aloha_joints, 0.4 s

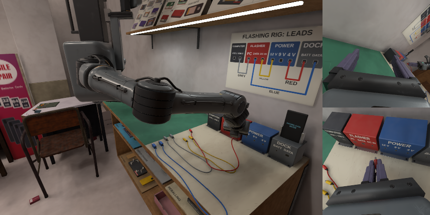R joints 81 54 -93 83 -38 13 -110, 649 -245 85, 42 56 -72, 80 -60 0, 10. L joints -42 18 5 136 -4 -7 -135, 411 258 104, 98 -19 -7, -13 -87 47, 94. Torso joints 405. Base. Camera 255 -880 478, 6 93 -36, 100 -8 -3
[-0.730, 0.309, 0.086, 2.378, -0.062, -0.126, -2.354, 1.00, 1.410, 0.937, -1.627, 1.452, -0.659, 0.230, -1.925, 0.10, 0.405, 0.000, 0.000, 0.000]

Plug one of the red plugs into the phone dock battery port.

[-0.730, 0.309, 0.086, 2.378, -0.062, -0.126, -2.354, 1.00, 1.402, 0.922, -1.596, 1.258, -0.648, 0.176, -1.834, 0.00, 0.405, 0.000, 0.000, 0.000]
